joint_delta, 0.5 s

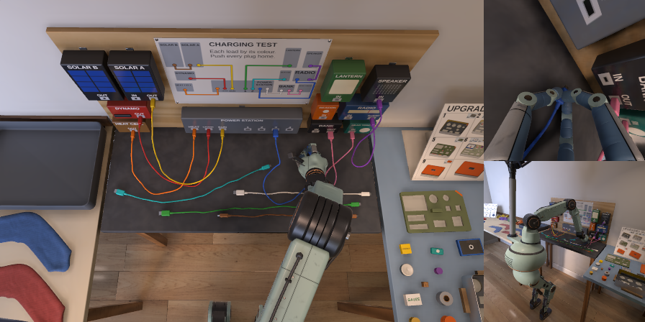R joints 19 57 94 -31 -36 77, 656 -173 777, 81 1 -58, 30 -87 40, 4, tips 0 -11 146, 3 2 141, -10 11 147. Torso joints 263. Base. Camera 178 31 1877, 35 2 -94, 9 -100 1

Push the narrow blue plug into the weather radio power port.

R501480511494510507496t500504498i504503502m502490497
